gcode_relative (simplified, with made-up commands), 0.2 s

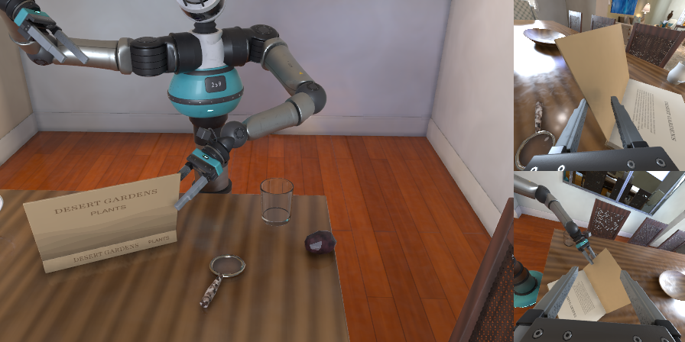R 241 -400 1313, 62 51 -60, 76 -59 29, 80. L 437 -250 1006, 31 -84 -44, -89 -43 18, 43. Camera 1432 -487 1611, -80 37 -47, 42 91 0

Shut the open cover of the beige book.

T2 G91 G1 X-36.6 Y1.4 Z6.6 A4.8 B-12.5 C-10.9 S43.0
